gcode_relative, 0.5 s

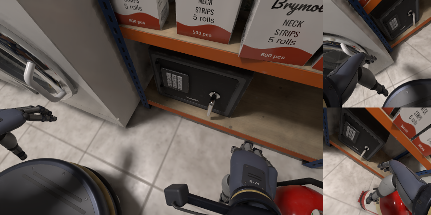R 412 -462 422, 0 0 -100, 100 0 0, 96, tips 15 -12 123, 21 106 124, 4 106 125, -13 107 122, -28 104 102. L 304 25 424, 0 0 -100, -100 0 0, 96, tips 15 12 123, 21 -106 124, 4 -106 125, -13 -107 122, -28 -104 102. Camera 326 -387 855, 37 28 -89, 41 -90 -11

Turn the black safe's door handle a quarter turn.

T1 G91 G1 X0.4 Y-0.3 Z-43.8
T2 G91 G1 X-0.1 Y0.0 Z-44.5
